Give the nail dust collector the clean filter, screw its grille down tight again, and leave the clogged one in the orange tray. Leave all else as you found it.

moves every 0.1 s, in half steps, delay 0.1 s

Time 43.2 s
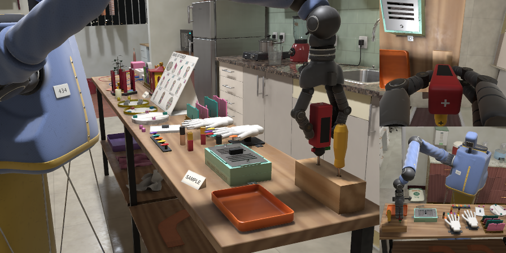C515 R576573506502600503595497530035t500471675i515529678m485529678e462468497

R499498502
hold
hold
R499496502
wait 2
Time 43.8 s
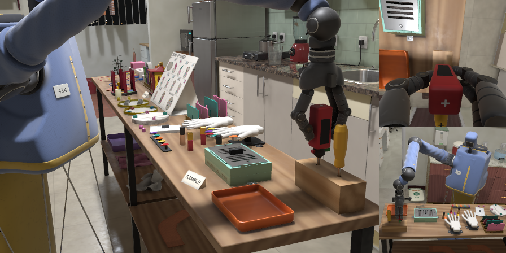C515 R576573506502600503595497530036t500471675i515530678m485530678e462469497

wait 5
Rt500520493i500483495m500483495
Rt500506499i500495499m500495499
Rt500499500i500501500m500501500
Rt500498500i500502500m500502500
Rt500497500i500503500m500503500
Rt500496500i500505500m500504500
Rt500492501i500507500m500507500
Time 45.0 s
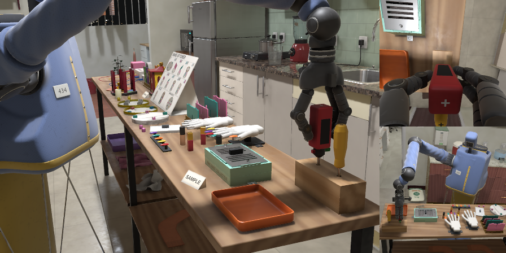C515 R576573506502600503595497530043t500467676i515533679m485533678e462469497

Rm500505500
hold
hold
R498498507m500501500
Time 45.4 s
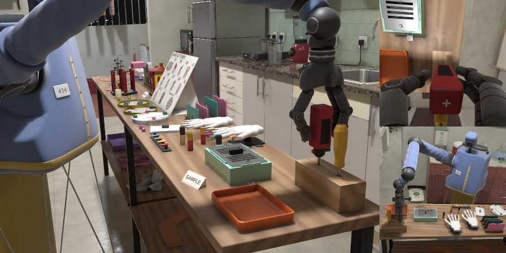C515 R576573506502600503595497530055t500461677i515538679m485538678e462469497

R492498521
R484500538
R480498558
R475496570500496500500t500505500i500494500m500495500
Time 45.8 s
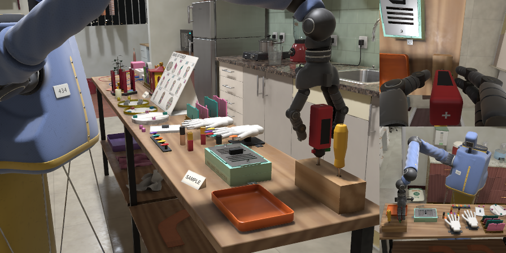C515 R574574512502600503595497530055t500460677i515539679m485538678e462469496

R470496559500486500500t500512500i500487500m500488500
R467498543500476500500t500512500i500487500m500488500e492486500
R465498529500468500500t500501500i500498500m500499500
R464498525500464500500t500509497i500492497m500493498
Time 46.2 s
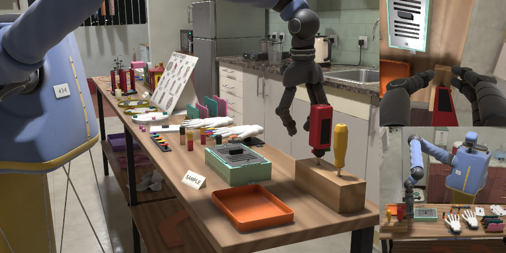C515 R568574523502600503591497542034t500471677i515527679m485528678e459465495

R463496523498464501500t500504500i500496500m500495500
R465498523499464502500t500509498i500492498m500493498e493498492
R466496525501464502500t500515495i500487496m500487496e495508483
R465498523500464500500t500502500i500498500m500498500
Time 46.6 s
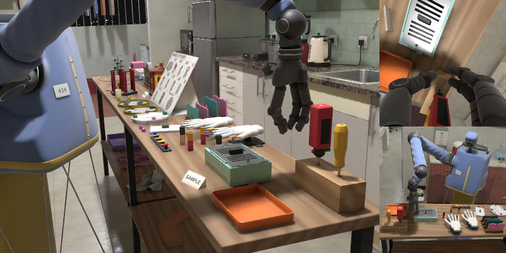C515 R560574528501600503574497567017t500481674i515519676m485521676e455462492

R463498523498462501500t500494503i500504502m500503502
R463496523498462501500
R466496525500464500500
R466498525500464500500
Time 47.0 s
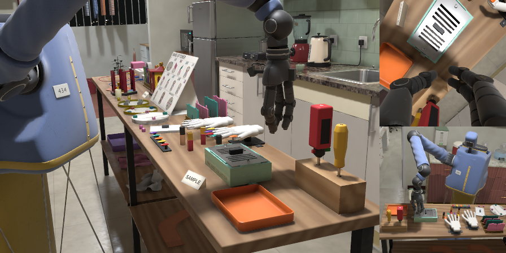C515 R553574533501600502553498585025t500475677i515522678m485523678e451459490

R465498523501464502500i500501500e493500492
R465498523499464502500e498510486
R465502523498464501500
R466506525500464500500
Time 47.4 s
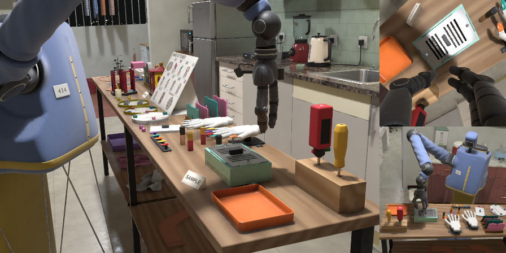C515 R545574537500600501528499596026t500475677i515523678m485523678e449458488

R464510525500464500500
R464514525498464501500
R465518523498464501500
R465520523500464500500e498498501
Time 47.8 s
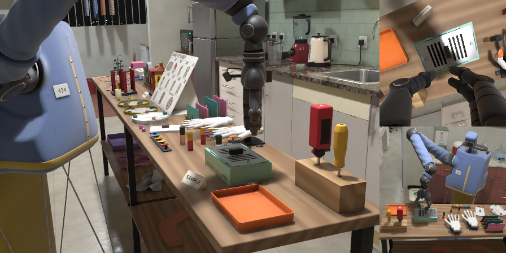C515 R539577542500600500505500600026t500475677i515523678m485523678e447457487

R467522522500466500500
R471522521498470501500
R478516517500478500500
R486510510500486500500
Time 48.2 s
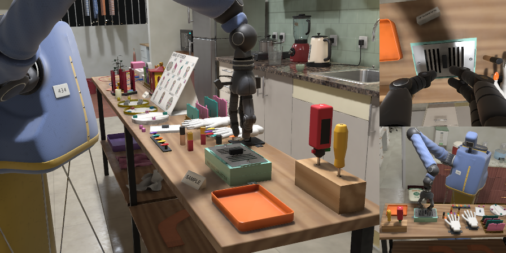C515 R532583546500600500479500598026t500475677i515523678m485523678e446456487

R491504505500492500500
hold
hold
R499498502
R489510499
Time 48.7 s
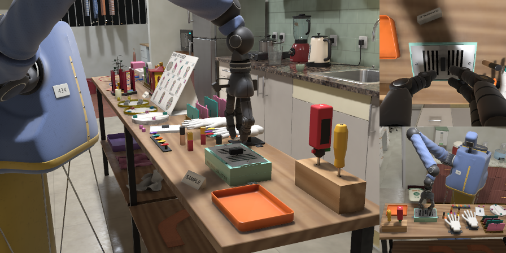C515 R531584546500600500476500597026t500475677i515523678m485523678e446456487

R480522497
R482528497
R487528500501500502500
R494528502e515532487
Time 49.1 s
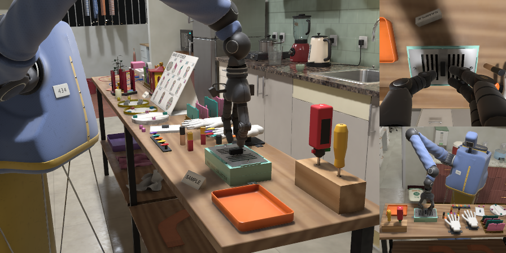C515 R528589545500600500476500597026t500475677i515523678m485523678e447459484

R499524502e517544478
R499514502e511534482
R498504501
hold
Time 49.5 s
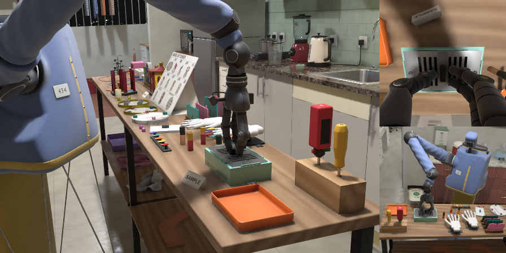C515 R528593545499600500476499597026t500475677i515523678m485523678e449464481

Rt500505500i500496500m500496500
Rt500506500i500495500m500495500
Rt500506500i500495500
Rt500506500i500495500m500495500
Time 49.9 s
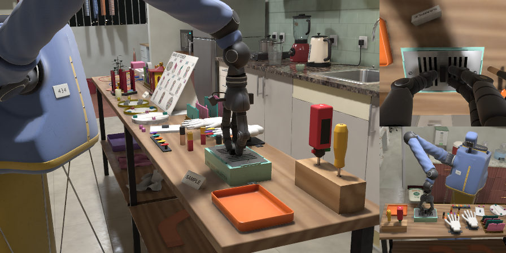C515 R528593545499600500476500597020t500478677i515521678m485521678e449464481

Rt500506500i500495500m500495500
Rt500506500i500495500m500495500
Rt500500499i500495500m500500499
Rt500507497i500496498m500495498
